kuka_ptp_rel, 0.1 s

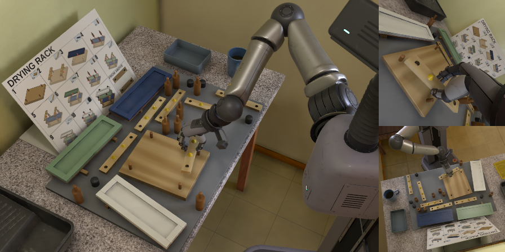R joints 133 63 30 138 -135 -58 93, 418 -173 98, -1 0 -100, 100 -10 -1, 22, tips 13 22 104, 20 56 105, 5 56 105, -9 36 47. Torso joints 719. Base. Camera 345 574 1055, 7 -65 -75, -99 -12 1

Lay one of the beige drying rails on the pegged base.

PTP_REL {A1 -2.12, A2 -3.22, A3 1.86, A4 -0.43, A5 0.53, A6 -2.43, A7 4.77}
GRIP(6.7)
